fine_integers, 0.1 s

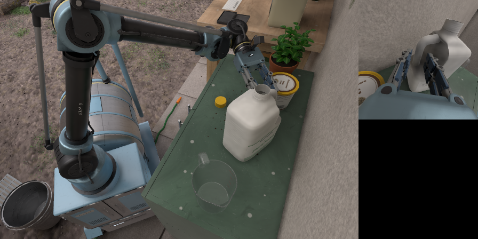R 358 683 173, 97 -3 -26, -3 -100 -1, 40. Camera 761 313 712, -59 11 -80, 31 95 -9
35775,68261,17325,24774,-483,19044,3993

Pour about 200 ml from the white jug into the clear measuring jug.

38395,68137,16662,24796,-462,19040,3994
